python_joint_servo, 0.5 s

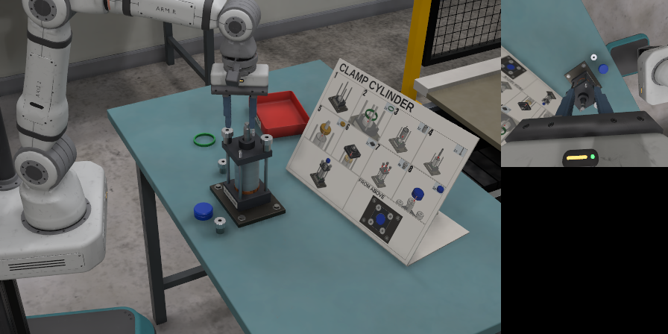R joints 20 7 90 0 83 81, 490 -159 261, 0 -1 -100, -98 19 0, 37. Torso joints 390. Camera 336 -1386 1027, 12 81 -58, 99 -14 0
arm.servo_j([0.351, 0.123, 1.574, -0.007, 1.445, 1.409])
arm.gripper.move(0.037)
torso.move(0.390)

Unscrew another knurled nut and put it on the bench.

arm.servo_j([0.232, 0.249, 1.504, -0.002, 1.396, 2.676])
